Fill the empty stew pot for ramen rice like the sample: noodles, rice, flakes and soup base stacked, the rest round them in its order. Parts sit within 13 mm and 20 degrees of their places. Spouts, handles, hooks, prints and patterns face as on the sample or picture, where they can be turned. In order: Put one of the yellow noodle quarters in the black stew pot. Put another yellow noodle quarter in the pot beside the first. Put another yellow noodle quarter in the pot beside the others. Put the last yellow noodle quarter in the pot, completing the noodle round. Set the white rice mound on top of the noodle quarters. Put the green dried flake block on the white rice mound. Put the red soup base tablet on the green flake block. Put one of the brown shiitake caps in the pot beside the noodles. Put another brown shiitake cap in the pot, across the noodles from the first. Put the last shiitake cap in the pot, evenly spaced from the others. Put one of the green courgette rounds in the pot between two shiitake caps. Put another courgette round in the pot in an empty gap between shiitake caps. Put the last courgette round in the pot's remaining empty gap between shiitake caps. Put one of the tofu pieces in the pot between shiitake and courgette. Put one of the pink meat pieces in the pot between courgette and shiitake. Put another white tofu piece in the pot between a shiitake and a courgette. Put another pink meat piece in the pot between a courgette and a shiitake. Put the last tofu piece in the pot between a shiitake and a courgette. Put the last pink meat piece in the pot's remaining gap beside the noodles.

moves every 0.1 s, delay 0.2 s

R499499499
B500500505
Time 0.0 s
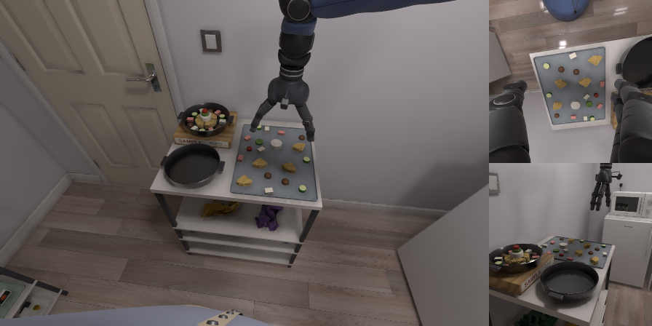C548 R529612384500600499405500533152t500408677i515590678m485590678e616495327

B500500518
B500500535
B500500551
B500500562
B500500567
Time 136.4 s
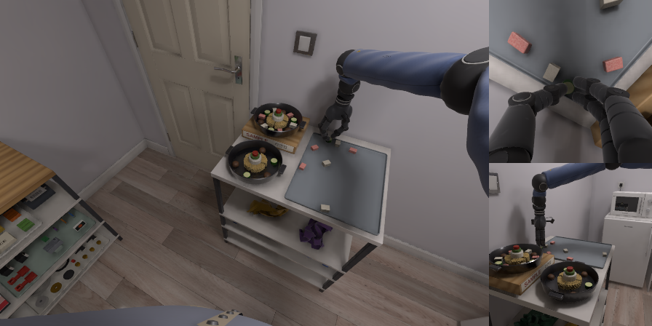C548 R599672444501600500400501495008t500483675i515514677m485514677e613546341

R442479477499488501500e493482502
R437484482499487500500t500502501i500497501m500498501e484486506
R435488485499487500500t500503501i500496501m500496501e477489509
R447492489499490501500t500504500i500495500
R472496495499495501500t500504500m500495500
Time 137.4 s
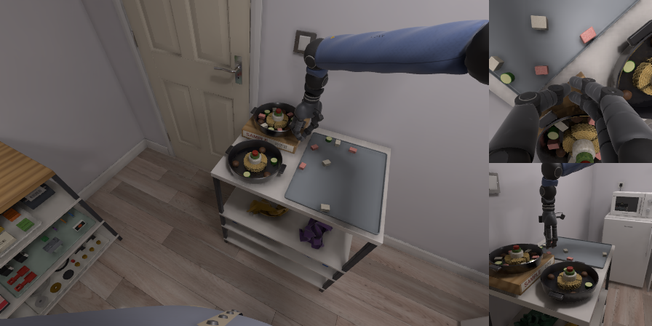C548 R563661433500600499405500469000t500491676i515506677m485507677e609534342

R509498503500502500500t500495501i500506501m500506501
R520499508500505500500t500486501i500516501m500515501
R532501513501508500500t500482501i500520501m500520501
R543504517501509499500t500486501
R552507521501510499500
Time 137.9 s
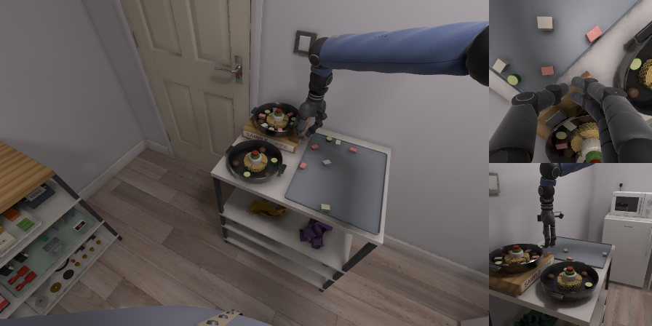C548 R571661436500600499403499476016t500479676i515518678m485518678e611535342

R554508522501510500500t500497500
R550509520501510500500
R543507517501509499500i500501500
R531504513501507499500
R520501508501505499500
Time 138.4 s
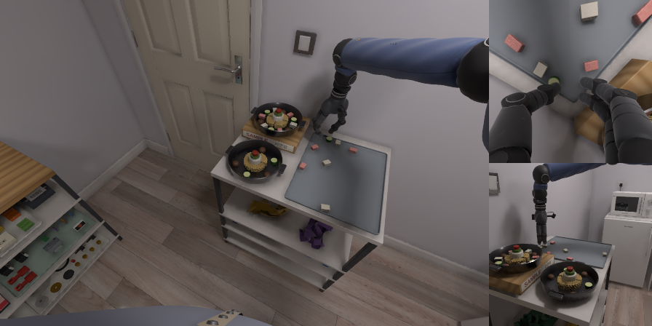C548 R598666447499600500400499493032t500472677i515526678m485526678e610544343

R509499504
hold
hold
R497509498
R497520498e486517506
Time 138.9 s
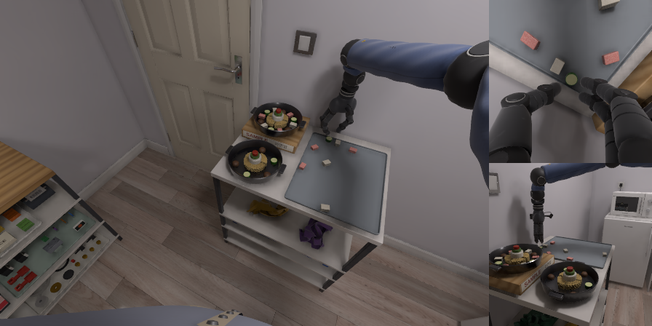C548 R604666450500600500400500498032t500472677i515527678m485527678e609546343

R497523498e485520507
R498518499500500500500e487518505
R498516497e491517504
R498510498e492514503
R500500500e493509503
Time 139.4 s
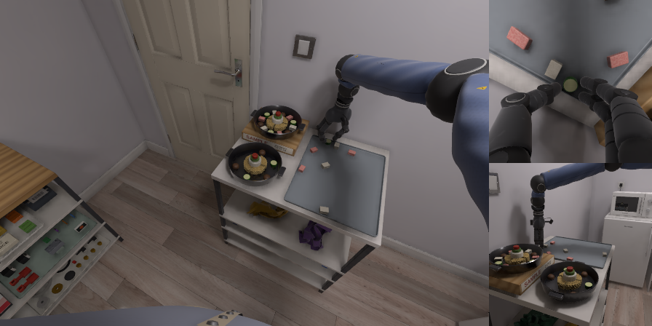C548 R603679449500600499400500498032t500472677i515527678m485527678e606554345

hold
hold
hold
Rt500504500i500495500m500496500
Rt500505500m500495500
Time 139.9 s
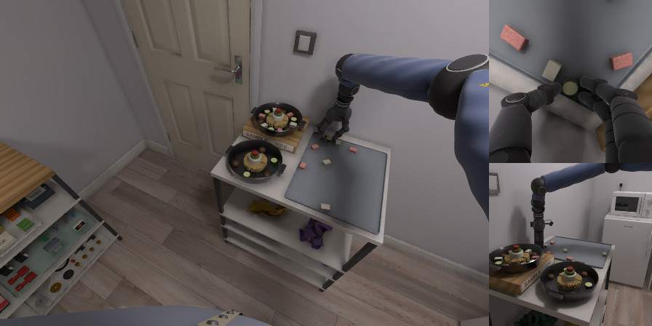C548 R603678449500600500400500498032t500472676i515527678m485527678e606554345

Rt500505500i500495500m500495500
Rt500505500i500494500m500495500
Rt500505500i500494500m500495500
Rt500499500i500499500m500499500
Rt500503499i500497499m500498499
Rt500506498i500496498m500497499
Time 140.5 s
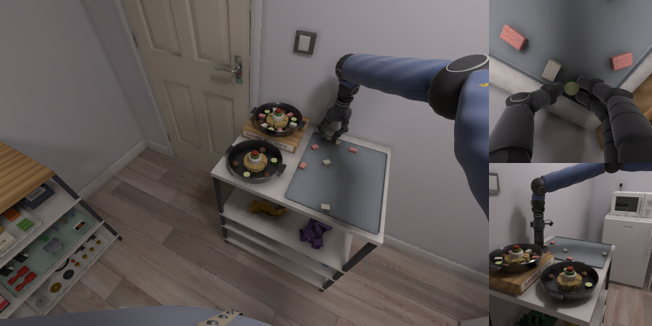C548 R603678449500600500400500498020t500478677i515521679m485520679e606554345

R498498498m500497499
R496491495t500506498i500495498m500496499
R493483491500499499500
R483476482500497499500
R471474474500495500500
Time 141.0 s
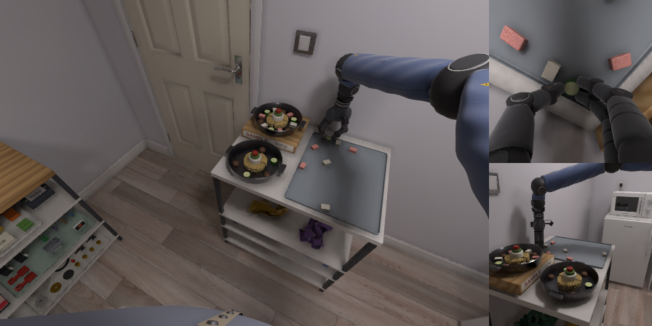C548 R603676448500600500400500497019t500478677i515520678m485520678e609550343

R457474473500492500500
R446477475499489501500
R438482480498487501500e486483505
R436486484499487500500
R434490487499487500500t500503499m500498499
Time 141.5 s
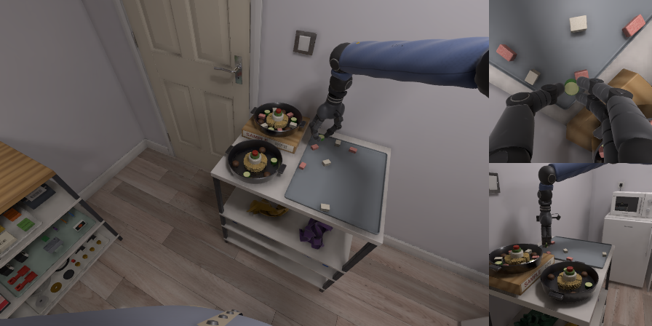C548 R583664437500600501401500484016t500480676i515519678m485519678e615537340

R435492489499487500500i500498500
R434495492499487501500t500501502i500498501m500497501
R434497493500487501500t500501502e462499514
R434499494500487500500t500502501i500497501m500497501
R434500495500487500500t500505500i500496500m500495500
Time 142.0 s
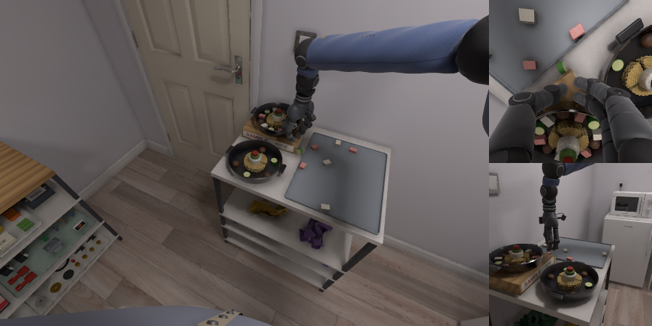C548 R549660432500600500408500461008t500484676i515514677m485515678e600533346

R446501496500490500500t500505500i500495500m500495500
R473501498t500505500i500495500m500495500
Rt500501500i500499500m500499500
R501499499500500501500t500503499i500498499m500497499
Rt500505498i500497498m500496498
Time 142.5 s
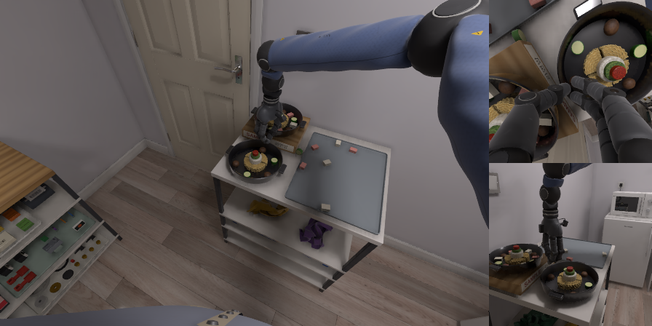C548 R525661430501600500416501446000t500490676i515509678m485509678e587534349

R499499499500500500500i500497499
R504498499500498500500t500499500i500501500m500501500
R512498498500495500500t500488501i500512501m500512501
R525498497500491500500t500482501i500516501m500520501
R535499495500488500500t500479501i500520501m500520501
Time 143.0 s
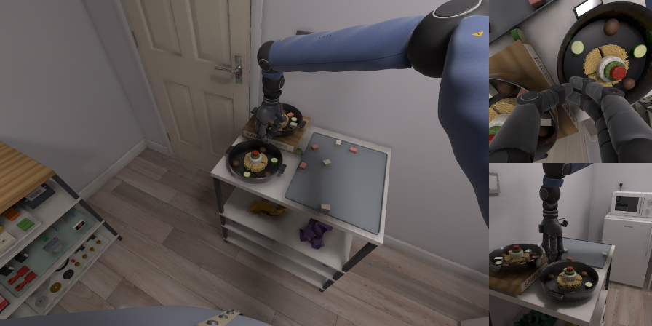C548 R527660430500600500417500444000t500492676i515508677m485508677e590533349

R545501495500486500500
R550504494500485500500e531495489
R550506494500485500500e529496489
R544507494500485500500e523498491
R533508495500488500500
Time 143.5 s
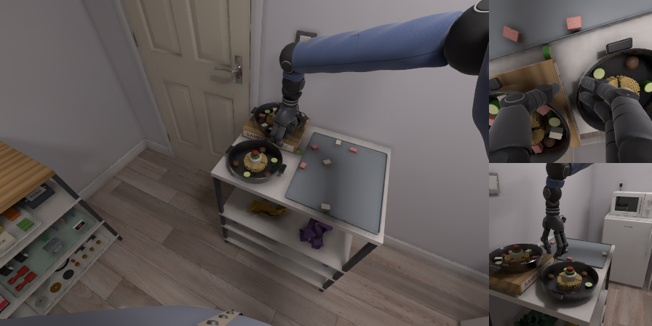C548 R548662428500600500433500426038t500469677i515530678m485529678e605529343

R522507497500491499500
R511504498500494499500
R504501499
hold
hold
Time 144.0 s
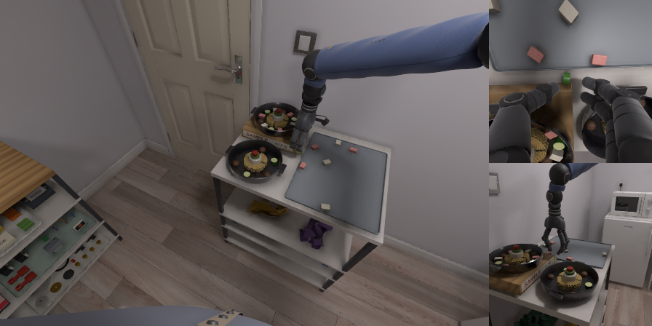C548 R562666426500600500447500415039t500469677i515530678m485530678e610528341

hold
hold
hold
R498498500
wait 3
R499509499
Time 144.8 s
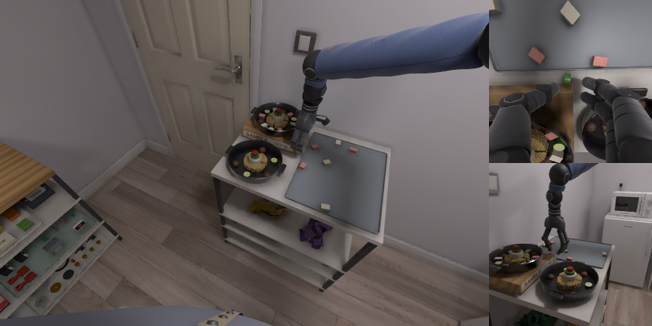C548 R562666426500600500446500416039t500469677i515530678m485530678e610528341

R499519499
R498523499
R498519499
R498514499
R499510499
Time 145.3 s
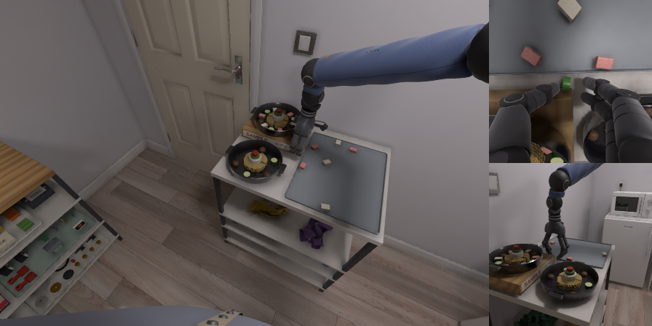C548 R562674426500600499446500416039t500469677i515530678m485530678e609535342

hold
hold
hold
hold
Rt500505500i500495500m500495500
Rt500506500m500494500
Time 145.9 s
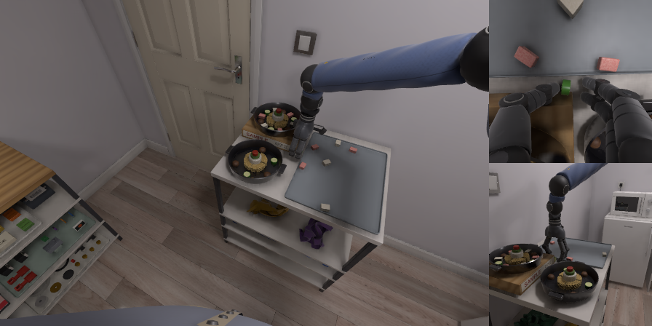C548 R562677426500600500446500416039t500469677i515530678m485530678e609537343

Rt500506500i500495500m500494500
Rt500506500i500494500m500494500
Rt500506500i500495500m500494500
Rt500506500i500494500m500494500
Rt500506500i500494500m500494500
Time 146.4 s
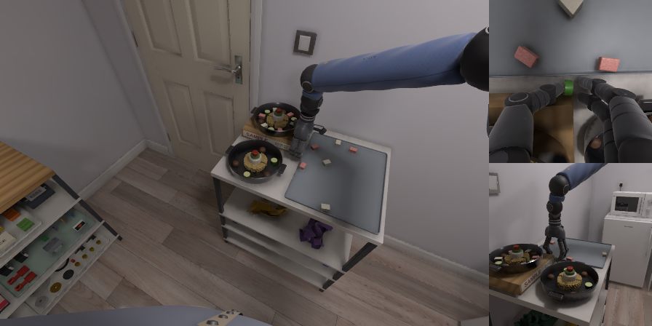C548 R562677426500600500446500416021t500478677i515522678m485521679e609537343

Rt500506500i500494500m500494500
Rt500501500i500499500m500494500
Rt500503499i500498499m500497499
Rt500506497i500496498m500496498
Rm500498498
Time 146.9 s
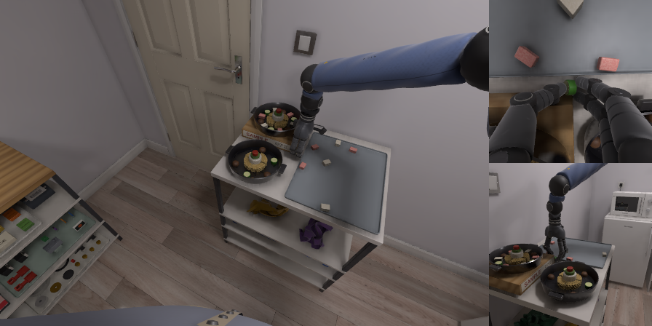C548 R562677426500600500446500416013t500481678i515518679m485515679e609537343

Rt500505498i500498499
R499496499
R499492498
R499486497i500497499
R499483496e501489498
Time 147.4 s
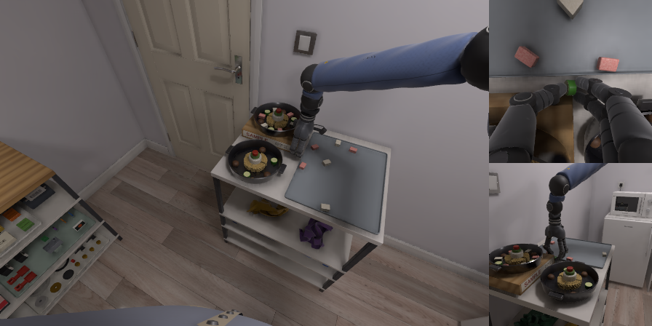C548 R562676426500600500446500416012t500482677i515518678m485516678e610536342

R500481494
R500480491
R501481485497500502500
R502484477493500504500
R504489467489500507500t500505498m500497499
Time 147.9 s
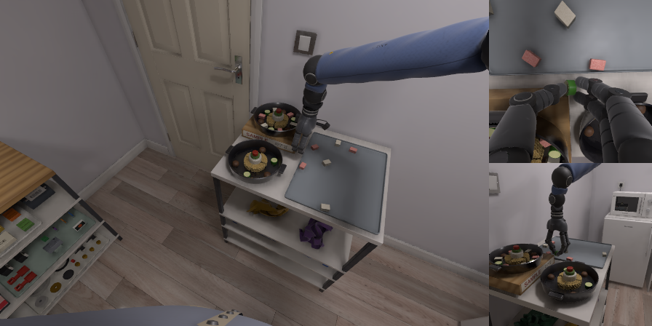C548 R562667422499600499447499415012t500482677i515518678m485516678e614528339

R505493459486500509500i500496499
R505499455484500510500
R505504455483500510500m500496499e515513494
R504511458483500510500e509518498
R504516462483500510500e505524501
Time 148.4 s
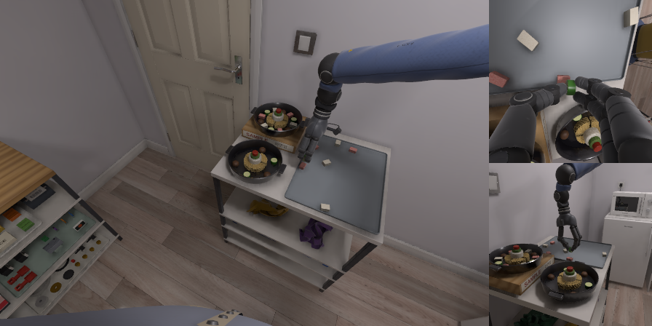C548 R564665401484596476449471419011t500483676i515517678m485516678e624530334

R503519470484500510500e498526505
R502518479486500508500e491526509
R501513489490500505500e487519511
R499509496494500503500
hold
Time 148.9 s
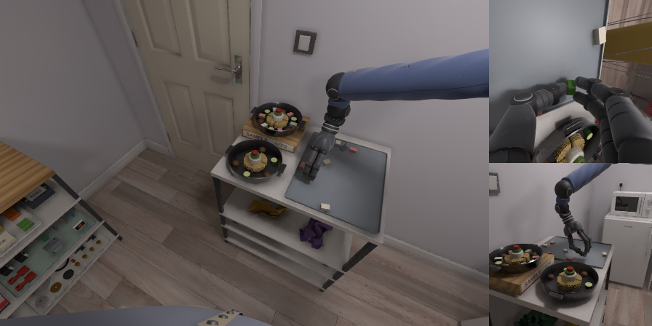C548 R566673387470583453455445430010t500483676i515517678m485515678e624541335

R499502499
hold
R499499499
R499499499500500500500
R499502499498500502500
R499505499496500503500
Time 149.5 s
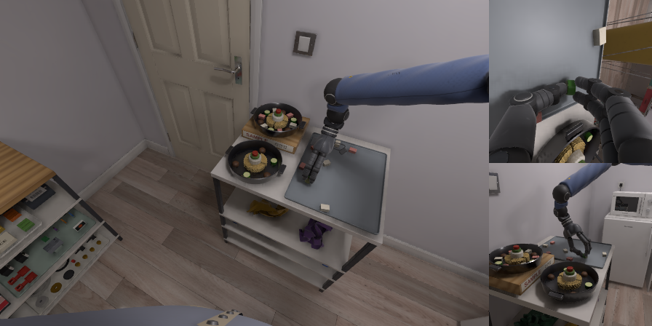C548 R566675386469582452456443431010t500483676i515517678m485515678e622543337

R498505500496500502500
R498503500
hold
hold
Rt500503499i500498499m500497499
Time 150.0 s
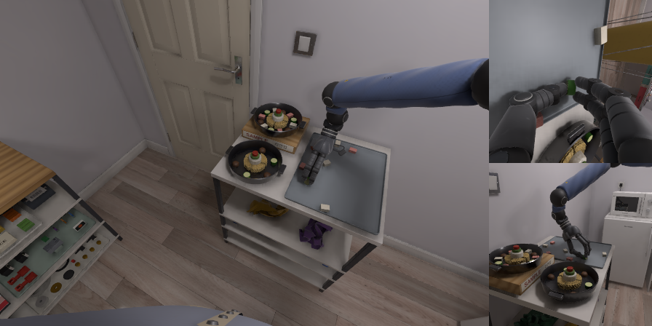C548 R566677386467578448458438434010t500483676i515517678m485515678e619546339

Rt500501500i500499500m500499500
Rt500499500i500501500m500501500
Rt500498500i500502500m500502500
Rt500496500i500503500m500503500
Ri500503500m500503500
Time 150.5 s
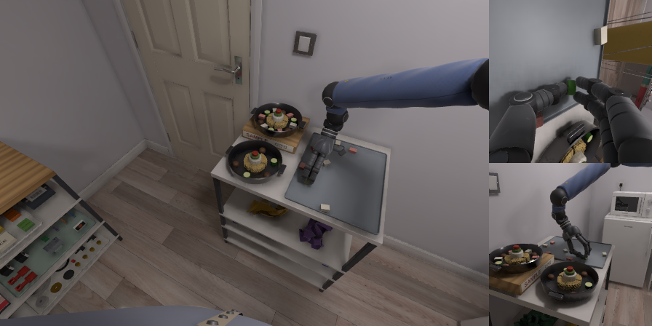C548 R566677387467579448457438434013t500483676i515518678m485517678e619546339

hold
Rt500496501i500500499
Rt500496501i500499500
R500498500t500495501
R501498502
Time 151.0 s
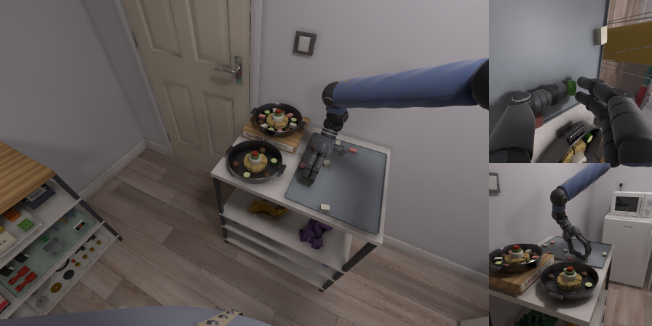C548 R566677387467579448457438434016t500481676i515520678m485520678e619546339

R501498503t500495501
R502498504
R503499506
R504499507t500497501
R504499507
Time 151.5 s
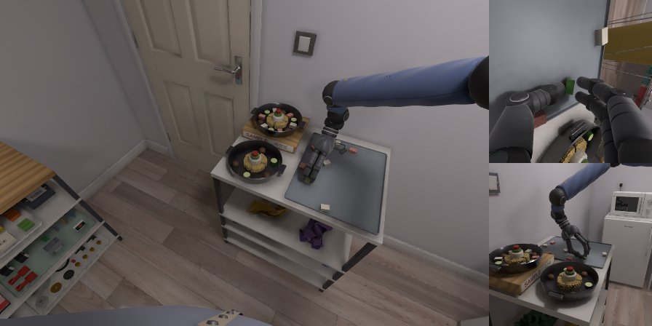C548 R567677389467579448457438434019t500478676i515520678m485520678e617545340

R505498508
R504498507
R503497507t500498501
R502496505t500499501
R502494504t500500501
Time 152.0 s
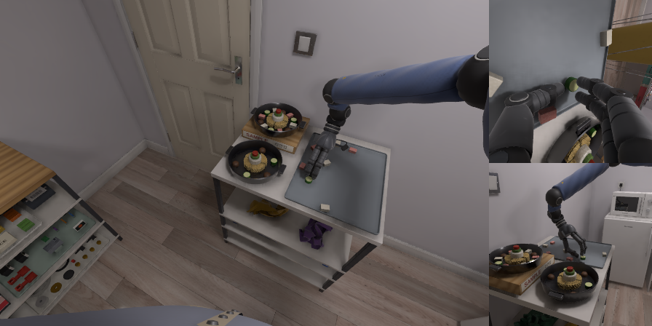C548 R570676393467578448457438434020t500477676i515520678m485520678e612545342

Rt500502500m500501500
hold
Ri500501500
hold
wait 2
R498496497505501496500t500492500i500507500m500508500
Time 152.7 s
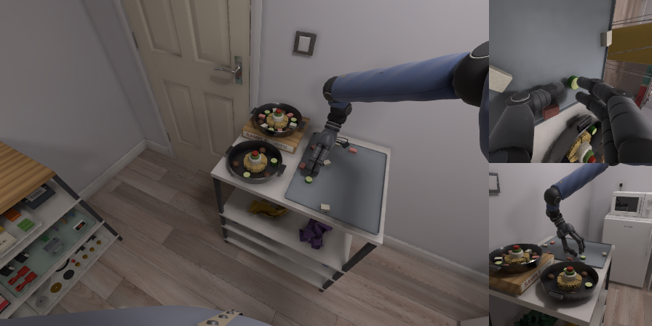C548 R571675394467579448457438434020t500478677i515521678m485521678e611545342

R498494496510502493500i500508500
R497490494514502491500i500507500
R494490492516503489500
R492491492516503489500
R492494490516503489500
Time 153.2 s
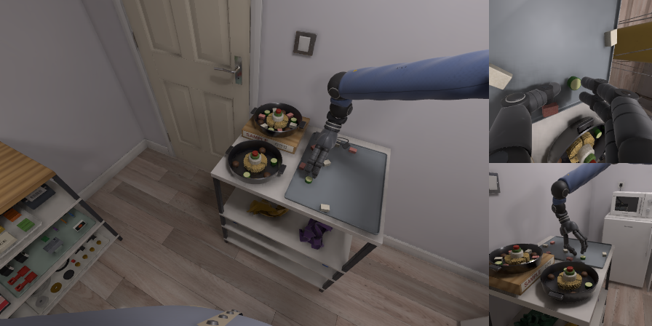C548 R570673393477590464448457426036t500470677i515529678m485528679e627538333

R491495490516503489500
R492496489516503489500e512486489
R493499491515503490500
R495499493513503491500
R496499496508502494500
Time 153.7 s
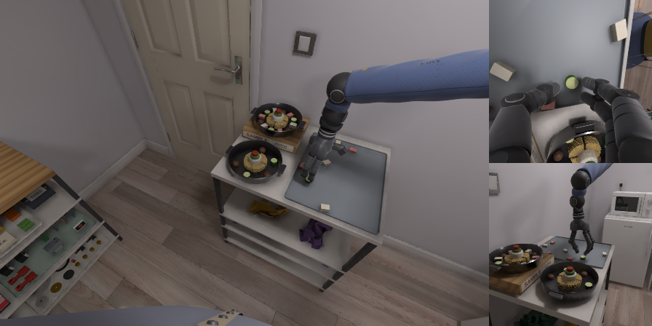C548 R567671389495600493439491421036t500470677i515529678m485529679e636530327

R498499498
hold
hold
R499505499
R499511499
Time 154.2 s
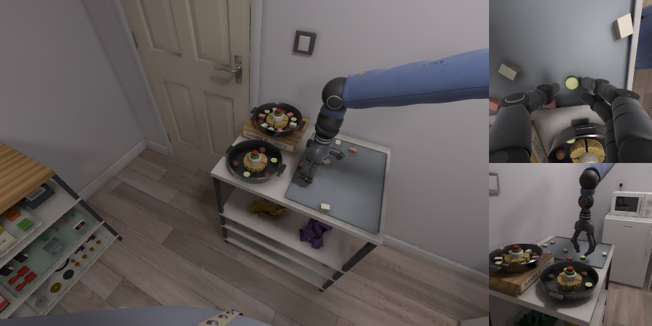C548 R567671388500600500437500422036t500470677i515529678m485529679e636529326

R499513499500499500500
R499511499
R499508499
R499505499
hold
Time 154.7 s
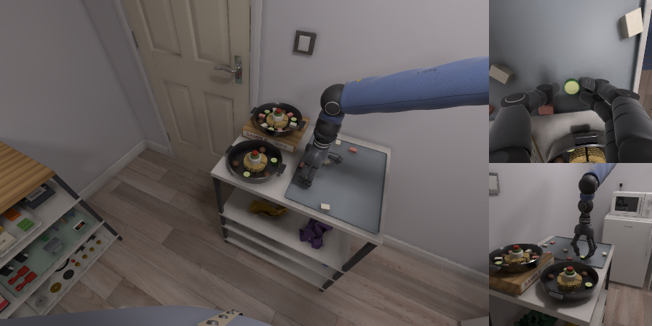C548 R567677388500600500438500422036t500470677i515529678m485529679e636533327

hold
R499499500
hold
hold
hold
Rt500506500i500495500m500494500
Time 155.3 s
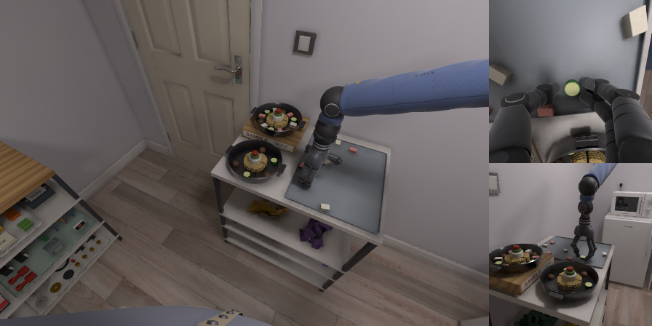C548 R567678388500600500438500422036t500470677i515529678m485529679e636534327

hold
Rt500506500i500495500m500494500
Rt500506500i500495500m500494500
Rt500506500i500495500m500494500
Rt500501500i500495500m500498500
Rt500503499i500499500m500497499
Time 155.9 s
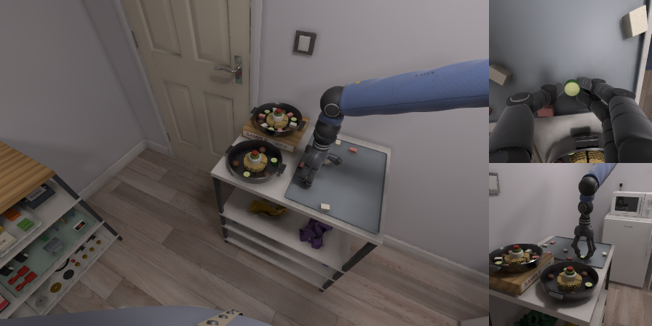C548 R567678388500600500438500422021t500478677i515522678m485521679e636534327

Rt500506498i500498499m500495498
Rt500508497i500497498m500494498
hold
R495496501
R488490505500501500500t500506498i500496499
R479482511500502500500
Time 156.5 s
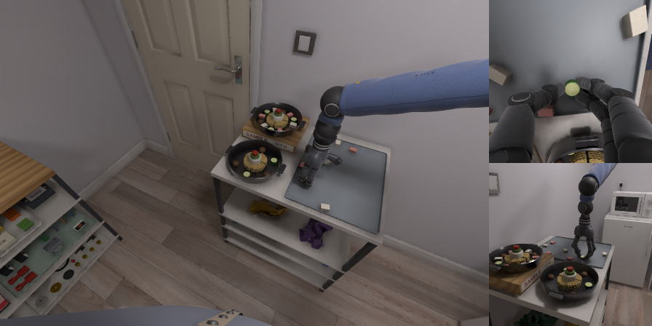C548 R567678388500600500438500422019t500479677i515521678m485521679e635534328

R469476518500502500500e476489514
R460471523500502500500e466487519
R453469527500502500500e459489522
R449471529500503500500e457493522
R448473531e453494522
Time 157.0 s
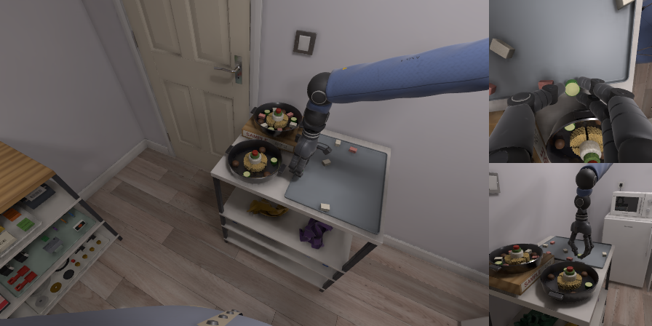C548 R552667397500600500436499424019t500479677i515521678m485521679e621528335

R446477532500502500500e448496522
R445481532500503499500
R444488532501503500500
R443494533501502500500
R448504530501502500500
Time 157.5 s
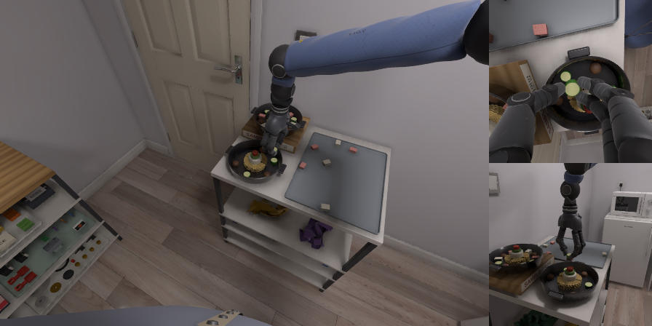C548 R525656414500600499432499427019t500479677i515521678m485521679e594526347

R454515526501502500500e443520514
R465521520501502500500
R478520512501502500500
R489515506
hold
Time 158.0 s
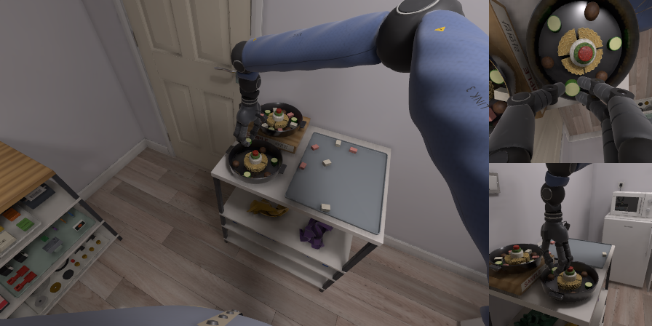C548 R502662428500600499429499429019t500479677i515521678m485521679e569535353

hold
R501499498501500500500
R500499499
R500505499502500501500
R501516499504501503500
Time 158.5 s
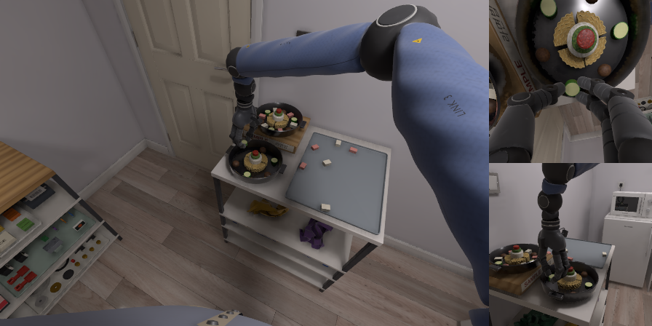C548 R500665429500600500429500430019t500479677i515521678m485521679e568537353

R503523499505501503500
R502521499504500502500
R500515499
R500511498
R500507498
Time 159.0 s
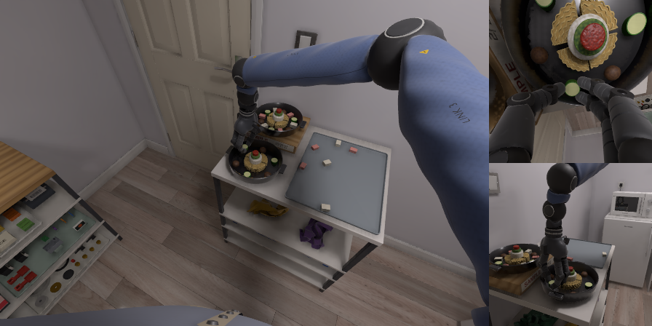C548 R500674429496600505428501430019t500479677i515521678m485521679e573543353

R500503499
R500501499
hold
R499499499
hold
